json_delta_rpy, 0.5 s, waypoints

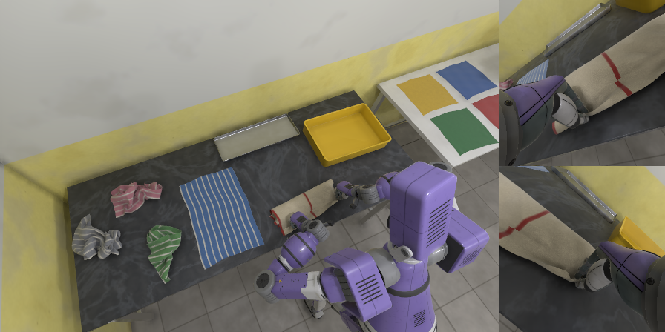R 418 -99 23, -5 -1 -100, 98 17 -5, 0, tips 14 39 125, 23 54 126, 4 55 126, -13 52 122. L 366 160 23, -6 -1 -100, -98 -18 6, 0, tips 15 -38 124, 19 -52 126, 4 -52 125, -13 -52 122. Base. Camera 98 532 1308, 45 -19 -87, -38 -92 0

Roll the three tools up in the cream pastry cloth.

{"right": {"position": {"x": -0.1, "y": -0.1, "z": -0.1}, "grip": 0.28, "thumb": {"thumb_x": 1.3, "thumb_y": -13.4, "thumb_z": 0.1}, "index": {"index_x": -1.2, "index_y": 14.5, "index_z": -1.1}, "middle": {"middle_x": 0.1, "middle_y": 13.8, "middle_z": -0.3}, "ring": {"ring_x": 0.0, "ring_y": 16.5, "ring_z": -0.8}}, "left": {"position": {"x": -0.1, "y": -0.1, "z": 0.0}, "grip": 0.28, "thumb": {"thumb_x": 0.4, "thumb_y": 12.2, "thumb_z": 0.1}, "index": {"index_x": 2.0, "index_y": -15.5, "index_z": 0.1}, "middle": {"middle_x": 0.0, "middle_y": -16.0, "middle_z": 1.0}, "ring": {"ring_x": 1.0, "ring_y": -15.6, "ring_z": -0.7}}, "base": {"forward": 0.0, "left": 0.1, "turn_left": 0.0}}
